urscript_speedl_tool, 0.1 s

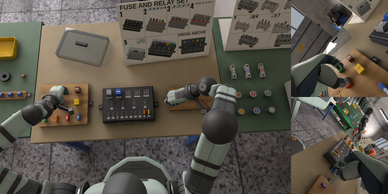R 109 937 268, -7 100 -1, -100 -7 -5, 1, tips 12 30 105, 20 43 106, 5 45 105, -8 35 48. L -354 945 300, 1 100 0, 5 0 -100, 34, tips 13 -16 105, 20 -62 105, 5 -62 105, -8 -34 55. Base. Camera 1897, -1 95 31, 100 1 0

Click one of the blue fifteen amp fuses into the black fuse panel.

speedl(in_tool([0.028, 0.233, 0.020, 0.02, 0.00, 0.00]), a=5) # right
rq_move(255) # right
set_thumb([0.000, 0.000, 0.000]) # right
set_index([0.000, 0.000, 0.000]) # right
set_middle([0.000, 0.000, 0.000]) # right
set_ring([0.000, 0.000, 0.000]) # right
speedl(in_tool([-0.075, 0.010, 0.070, 0.00, 0.00, 0.00]), a=5) # left
rq_move(148) # left
set_thumb([0.000, 0.000, 0.000]) # left
set_index([0.000, 0.000, 0.000]) # left
set_middle([0.000, 0.000, 0.000]) # left
set_ring([0.000, 0.000, 0.000]) # left
set_base([0.000, 0.000, 0.00])
